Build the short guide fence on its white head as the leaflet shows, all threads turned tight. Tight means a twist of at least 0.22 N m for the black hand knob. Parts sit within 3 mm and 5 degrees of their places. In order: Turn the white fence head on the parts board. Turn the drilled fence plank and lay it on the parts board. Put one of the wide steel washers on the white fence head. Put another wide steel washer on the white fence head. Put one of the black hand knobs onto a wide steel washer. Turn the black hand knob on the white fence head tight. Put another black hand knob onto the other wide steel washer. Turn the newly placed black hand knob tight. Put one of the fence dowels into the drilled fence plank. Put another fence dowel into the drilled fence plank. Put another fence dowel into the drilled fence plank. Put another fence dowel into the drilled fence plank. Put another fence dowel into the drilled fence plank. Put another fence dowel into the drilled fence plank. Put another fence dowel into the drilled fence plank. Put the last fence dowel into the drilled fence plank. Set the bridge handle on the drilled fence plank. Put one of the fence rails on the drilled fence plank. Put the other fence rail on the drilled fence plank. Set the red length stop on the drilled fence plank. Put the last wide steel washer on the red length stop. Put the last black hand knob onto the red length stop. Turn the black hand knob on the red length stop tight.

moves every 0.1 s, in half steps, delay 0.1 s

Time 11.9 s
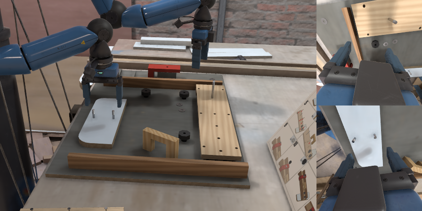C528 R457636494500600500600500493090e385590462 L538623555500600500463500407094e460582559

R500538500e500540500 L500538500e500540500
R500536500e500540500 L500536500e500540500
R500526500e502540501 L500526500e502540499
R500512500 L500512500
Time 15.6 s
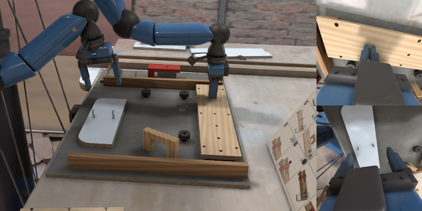C528 R457622505516598509599485493090e386600463 L550646536500600500493500400008e471584551

hold
L498496501
L498490499
L498470492500502500500
L493450483499506498500
L486436467496512499500
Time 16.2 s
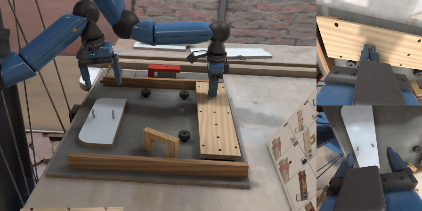C528 R457622505516598509599485493090e386600463 L549641534501600502491502400008e470585550

L478438455496516501500
L477452453496520501500
L481468460496522501500
L486480467496522501500
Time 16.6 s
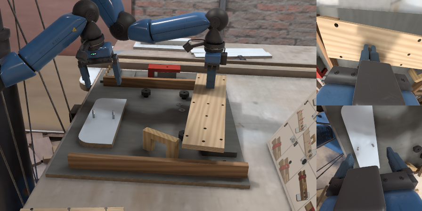C528 R457622505516598509599485493090e386600463 L544630524500600502474502403008e469585547

L487484471496522501500
L486490475496520501500
L489492476496520501500
L489494476496522501500
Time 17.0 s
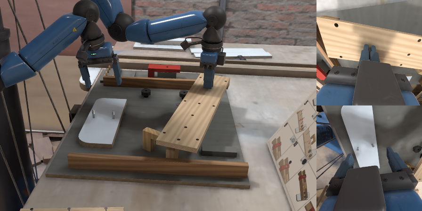C528 R457622505516598509599485493090e386600463 L542629519500600501459501409008e468586545

L489494476496522501500
L489496478494522502500
L490496480494522502500
L490496482496520501500
